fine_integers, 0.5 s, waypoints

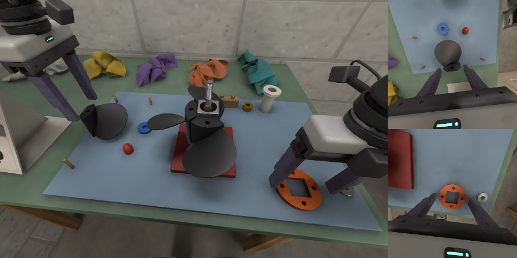R 281 -223 43, 0 0 -100, -10 -99 0, 104. L 457 279 103, 0 0 -100, -100 10 0, 72. Base. Head 0 48. Camera 149 0 355, 67 0 -74, 0 -100 0
28146,-22300,4281,-31351,1636,-35,10400,45689,27949,10308,-21098,23265,-38,7217,0,0,0,4,8370

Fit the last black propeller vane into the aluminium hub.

28151,-22301,4302,-31353,1636,-35,10400,45752,27849,8523,-21137,23297,63,7217,-11,-1,2,-11,8357
